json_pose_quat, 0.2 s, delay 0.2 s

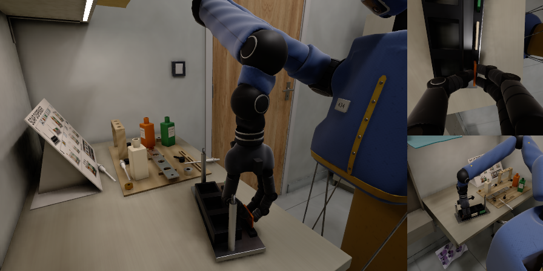R 568 177 65, -6 0 -100, -100 -6 6, 0, tips 0 -12 175, 15 9 178, -15 9 177. Base. Camera 752 592 401, -17 -93 -31, -98 18 0
{"arm": {"position": [0.568, 0.177, 0.065], "rotation": [0.019, 0.727, -0.686, -0.022], "gripper": 0.000, "thumb": [0.000, -0.012, 0.175], "index": [0.015, 0.009, 0.178], "middle": [-0.015, 0.009, 0.177]}, "base": [0.000, 0.000, 0.000]}

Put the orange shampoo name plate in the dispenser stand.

{"arm": {"position": [0.568, 0.178, 0.054], "gripper": 0.001, "thumb": [0.000, 0.012, 0.163], "index": [0.015, -0.013, 0.167], "middle": [-0.015, -0.011, 0.168]}}
